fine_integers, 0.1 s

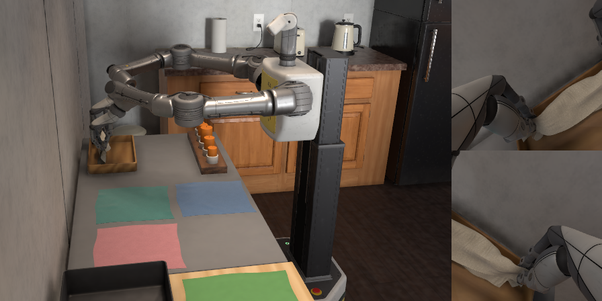R 788 -248 85, 1 0 -100, 100 0 1, 0, tips 17 40 135, 26 55 136, 9 55 135, -11 52 132. L 783 -49 94, 1 0 -100, -100 0 -1, 0, tips 17 -42 134, 26 -53 136, 4 -50 134, -11 -51 131. Base. Camera 728 1896 853, -21 -90 -38, -98 21 3
78778,-24770,8547,22149,22154,127,0,1675,4007,13488,2573,5493,13596,924,5483,13548,-1132,5154,13168,78250,-4919,9425,-22157,22161,-186,0,1713,-4202,13425,2552,-5345,13553,430,-5006,13424,-1099,-5144,13126,0,0,0

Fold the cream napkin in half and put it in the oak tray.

79725,-24787,8103,22142,22133,155,0,2233,8327,11231,1843,2987,12282,576,4277,12888,-1133,5147,13169,77861,-5002,8199,-22145,22146,-232,0,2278,-8207,11258,1863,-2959,12319,537,-4036,12865,-1098,-5259,13139,-5,-5,-2
